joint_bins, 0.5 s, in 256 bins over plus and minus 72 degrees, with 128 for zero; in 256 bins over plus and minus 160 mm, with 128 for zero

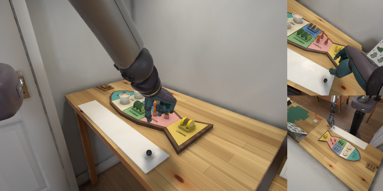R joints 71 58 42 113 25 -1 -76, 478 -162 137, 0 17 -99, 100 5 0, 21, tips 15 22 125, 15 71 126, 6 44 74, -10 41 66, -21 39 60. Torso joints 873. Base. Camera 165 -492 413, 57 71 -40, 77 -64 -2

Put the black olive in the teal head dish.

137 141 129 135 120 105 118 55 128 128 128 128 128 128 128 128 128 128 128 128 128 128 128 129 128 128 128
